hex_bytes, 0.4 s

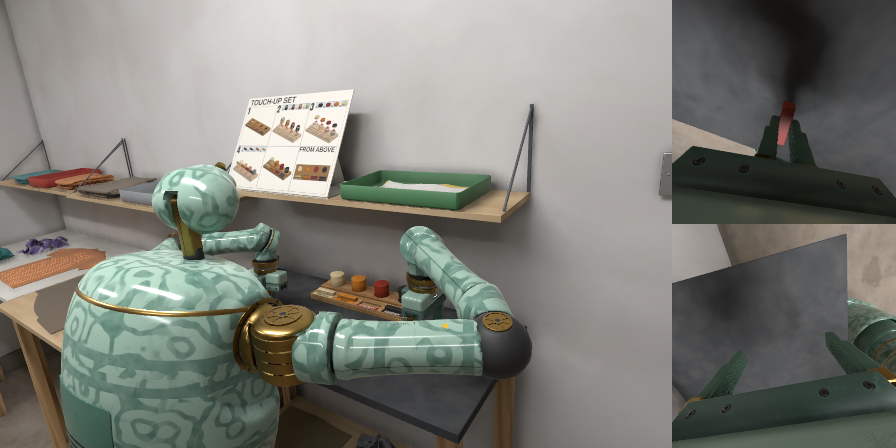R 147 520 836, 0 100 0, -61 0 -79, 110. L -241 572 1111, -7 99 -13, 92 1 -39, 15. Base. Camera 613, -2 28 96, 100 9 0

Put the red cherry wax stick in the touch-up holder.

8008008008008008000028FBA2277E7807F34A3ED7800800800
